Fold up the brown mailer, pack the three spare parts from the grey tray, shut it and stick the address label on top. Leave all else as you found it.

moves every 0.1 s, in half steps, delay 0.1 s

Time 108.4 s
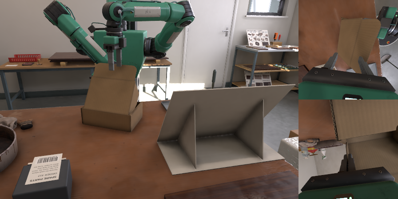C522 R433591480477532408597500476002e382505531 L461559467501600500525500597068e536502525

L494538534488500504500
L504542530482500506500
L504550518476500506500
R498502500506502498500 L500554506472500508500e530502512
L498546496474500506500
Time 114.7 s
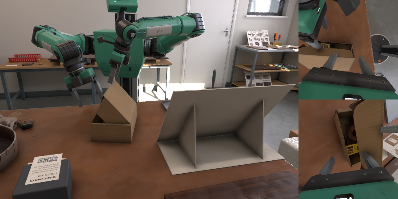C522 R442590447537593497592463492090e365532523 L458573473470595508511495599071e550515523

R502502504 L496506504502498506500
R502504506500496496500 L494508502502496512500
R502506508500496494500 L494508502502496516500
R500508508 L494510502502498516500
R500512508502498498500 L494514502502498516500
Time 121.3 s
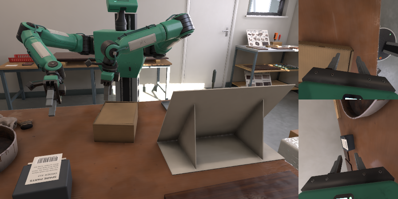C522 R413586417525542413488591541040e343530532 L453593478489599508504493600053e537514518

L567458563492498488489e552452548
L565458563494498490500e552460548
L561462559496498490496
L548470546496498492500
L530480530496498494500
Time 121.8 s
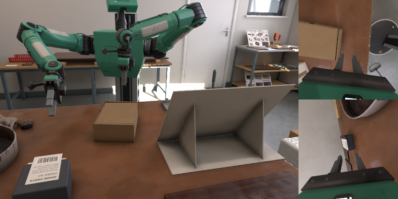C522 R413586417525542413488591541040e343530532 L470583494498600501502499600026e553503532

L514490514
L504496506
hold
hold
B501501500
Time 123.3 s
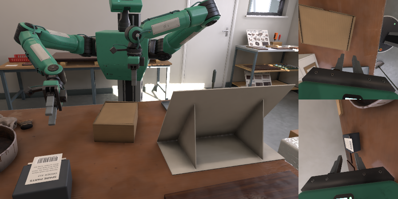C522 R421585400525542413488591540040e350530514 L481580481500600499501501600026e564501518

hold
hold
hold
hold
hold
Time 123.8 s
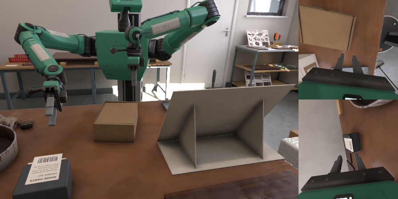C522 R421586399525542413488591541040e350530514 L482580481500600499501501600026e563501518

hold
R504510490
R508524474
R512542458e536552472
R514550448e544568468
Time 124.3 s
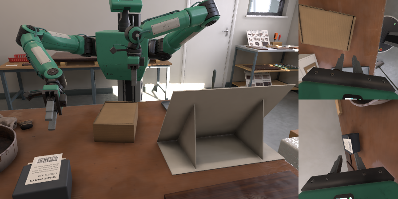C522 R422590395525542413488591541040e352532512 L482580481500600499501501600026e563501518

R510546456
R508530468
R504512486
R500502498
R498498502
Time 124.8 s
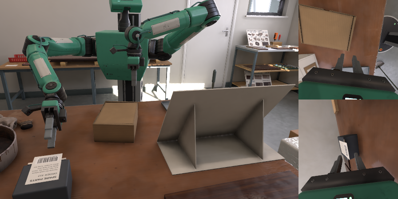C522 R424599386525542413488591541040e361544507 L482580481500600499501501600026e563501518

hold
R500500500
R504504492
R506510484
R512518472
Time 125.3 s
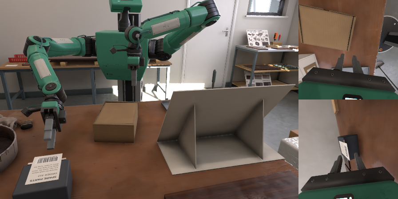C522 R425600384525542413488591541040e362544507 L482580481500600499501501600026e563501518

R512520464500498500500
R514514462
R510506466500500500492e564516485
R510502476
R506498482500500500483
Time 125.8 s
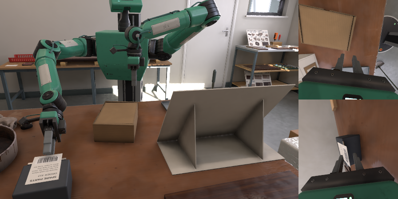C522 R428604374526543413488590541032e375548503 L482580481500600499501501600026e563501518

R504494492
R502492500498500500493e510510498
R498494506e496512500
R498496506500500500495e498510500
R498494506e498506500
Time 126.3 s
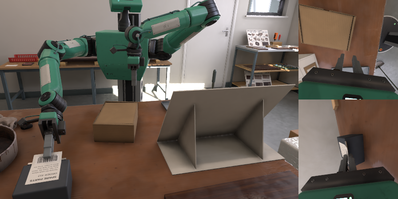C522 R429602371526542413488591540002e381549502 L482580481500600499501501600026e563501518

R500504510e498508498
Re500506498
R500502510
R498496510
R498488512e492498500
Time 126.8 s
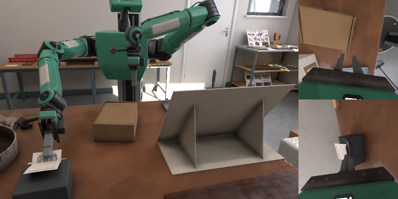C522 R429602371526542413488591540000e380549502 L482580481500600499501501600026e563501518

R498470514e484492502
R496456514e478490504
R496446518
R496440518
R496434518
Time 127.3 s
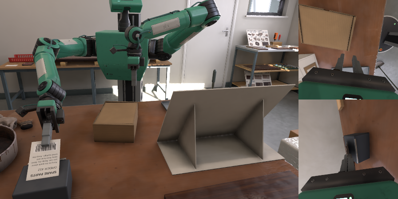C522 R428592374526542413488591540000e375546503 L482580481500600499501501600026e563501518

R494432520502500500500
R496440518
R496456514
R500478510
R500492506
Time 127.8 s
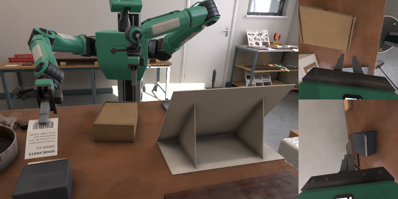C522 R427577377526543413488590541000e370535506 L482580481500600499501501600026e563501518

hold
hold
hold
hold
R500498506
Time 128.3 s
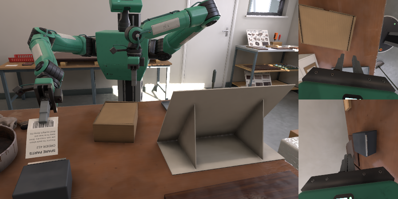C522 R427577377526543413488590541000e370534506 L482580481500600499501501600026e563501518

hold
R498498506
hold
hold
hold
R510498524500490500500
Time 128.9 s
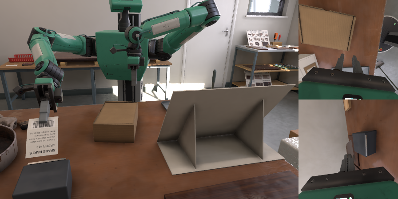C522 R427577377526543413488590541000e369534506 L482580481500600499501501600026e563501518

R524498546500478500500e474484510
R537498568500466500500
R547500586502456502500
R553504598502450502500e424554517
R557500606502446500500e418594517
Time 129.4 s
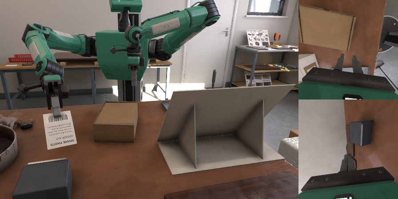C522 R435577392548543424476590537000e356534510 L482580481500600499501501600026e563501518

R555500614502442500500e432608515
R559494620502438500500e452600514
R561494623500436500500e472590508
R561494623500436500500e490578504
R557498624502438500500
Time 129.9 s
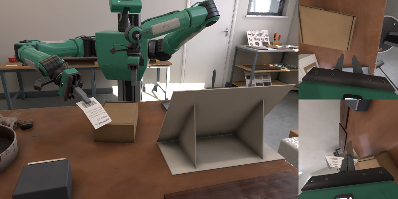C522 R449576419577544454462590522000e344552514 L481580481500600499501501600026e564501518

R553498620502440500500
R547508606502446500500
R535524580502460500500
R518542550502474500500 L500500494
R502552522 L496508478
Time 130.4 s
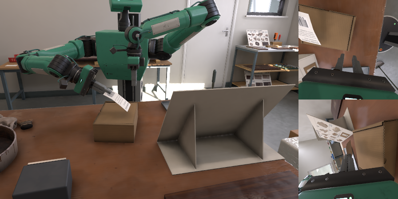C522 R461579446589545494455589502000e346564514 L482580481500600499501501600026e563501517

R490556506e496526506 L492518452
R480550502e492524508 L489528426
R478542502 L487534410500500500500
R482540502 L487540406e454538454
R488534502 L485544416e454542456
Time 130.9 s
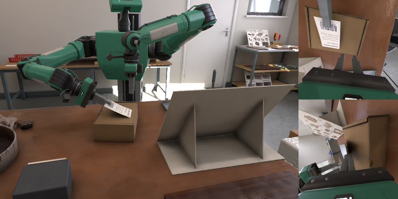C522 R459592449589545499455589501000e344572516 L480586465500600500501500600026e557506510

R494524502 L485548432e458542460
R496512502 L488550452e464538468
R498504504 L492550472e476534476
L494540488e486526484
L498524498500500502500e492516490
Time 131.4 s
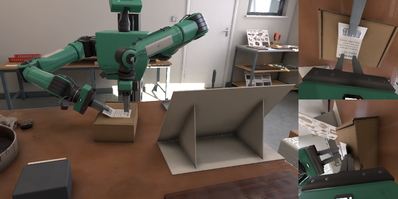C522 R457598449589545499455589501000e344576517 L476599449501600500501500600026e548516502

L500512502
L500510502500500500500
L500510502
hold
hold
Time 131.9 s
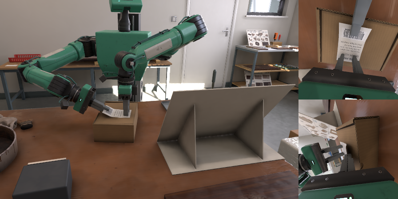C522 R457598449589545498455589501000e344576517 L476602448500600500501500600026e547517501

R500498502500498500510
R498496502500498500513
R494492502
R484490500500500502504
R464486500
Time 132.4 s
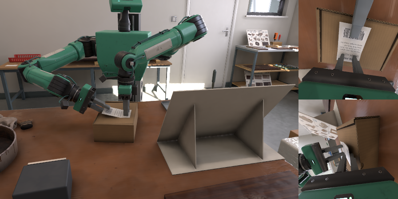C522 R457598449589545499455589500013e344576517 L476602448500600500501500600026e547517501

R448484502500500500510 L500508502
R432476507 L498498502
R420468509500500500520 L490488502
R412458515e448478534 L462484504
R410452523500500500523e446474538 L438490507
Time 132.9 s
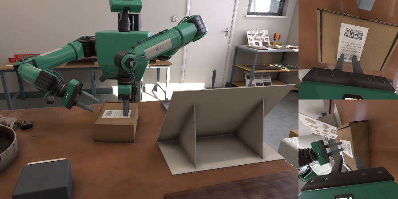C522 R442593450589546499454589500047e334574523 L475601448500600500501500600026e546517501

R410450527e448480542 L450508504
R416454529502498500512e456484538 L480520502
R438462523e468486530 L500516500
R460472516e480492520
R482486508500500500500e492496508 L502496502
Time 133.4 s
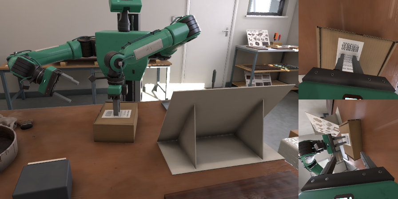C522 R419581456589546499454589501080e321568534 L466602449500600500501500600026e539518498

R496496502 L494486502
L464484502
L440490505
L452510504e454510488
L482522502
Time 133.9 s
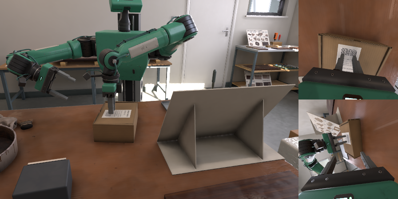C522 R417579457589546499454589501080e319567535 L459600449500600500501500600026e534518497

L500518500
hold
hold
hold
hold
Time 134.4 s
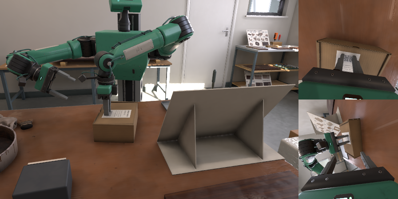C522 R417579457589546499454589501080e319567535 L456602449500600500501500600026e531519496

hold
R504498498
hold
R504500498
hold
hold
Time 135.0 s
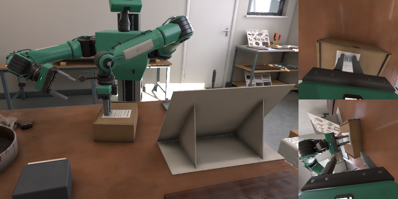C522 R417579456589546499454589501080e320567535 L456602449500600500501500600026e531519496

L504496502
L504480504500500500504
R502496502 L510456512
L518440528500500500515e524468518
L534440552e544458528
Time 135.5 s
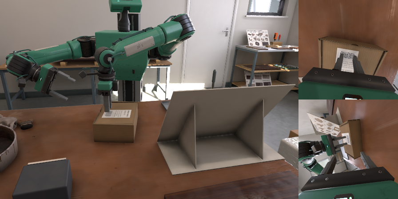C522 R417580456589545499455589501080e320567535 L457597450500600500501500600040e532517497

L549446570500500500514e560456535
L557452582e572460541
L561456587500500500514e574464545
L561456591e576468549
L561456591502500500513e574474551
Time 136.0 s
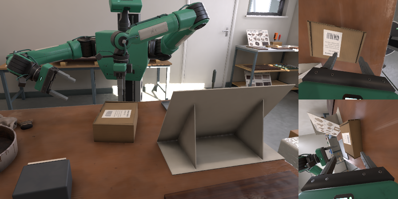C522 R417579456589545499455589501080e320567535 L470584470500600499501501600070e549505508

L559458588e570478551
L555462580502500500505e562484549
L543472562
L528482542
L514490522
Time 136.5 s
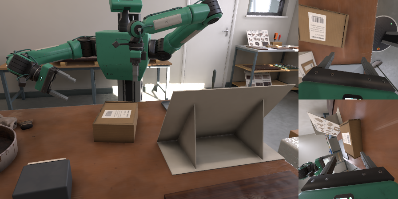C522 R417579456589546499454589501080e320567535 L484574489499600500501500600089e567499522

L504496508500500498500
hold
hold
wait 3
L502498500
hold
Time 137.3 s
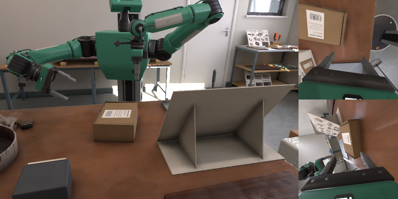C522 R417579456589546499454589501080e320567535 L485574491500600500501500600089e569498524

L502500502
hold
hold
hold
hold
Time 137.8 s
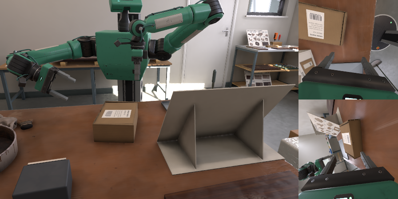C522 R417579456589546499454589501080e320567535 L485574491500600500501500600089e569499523

hold
hold
hold
hold
hold
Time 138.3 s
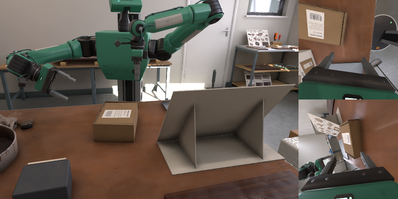C522 R417579456589546499454589501080e320567535 L485574491500600500501500600089e569499523

done
